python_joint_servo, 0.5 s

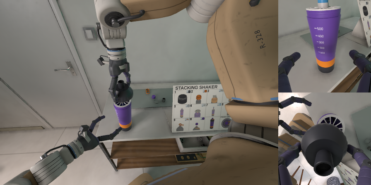R joints 142 8 -125 87 -68 52 -141, 403 -157 322, 0 0 -100, 56 -83 0, 89, tips 0 -54 146, 0 51 147. L joints 26 19 -45 111 -34 -22 131, 392 -67 161, 39 -89 -24, -92 -40 0, 103, tips 0 60 147, 0 -60 147. Torso joints 515. Base. Head -33 39. Camera 92 -46 575, 65 -42 -63, -54 -84 0
right.servo_j([2.483, 0.135, -2.179, 1.518, -1.182, 0.900, -2.456])
right.gripper.move(0.089)
right.move_thumb(0.000, -0.054, 0.146)
right.move_index(0.000, 0.051, 0.147)
left.servo_j([0.447, 0.328, -0.777, 1.940, -0.586, -0.390, 2.281])
left.gripper.move(0.103)
left.move_thumb(0.000, 0.060, 0.147)
left.move_index(0.000, -0.060, 0.147)
torso.move(0.515)
base.move(0.000, 0.000, 0.000)
head.move(-0.568, 0.679)

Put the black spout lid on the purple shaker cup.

right.servo_j([2.455, 0.142, -2.159, 1.550, -1.166, 0.860, -2.423])
right.gripper.move(0.074)
right.move_thumb(0.000, -0.026, 0.144)
right.move_index(0.000, 0.010, 0.140)
left.servo_j([0.463, 0.244, -0.807, 1.834, -0.543, -0.394, 2.214])
left.gripper.move(0.104)
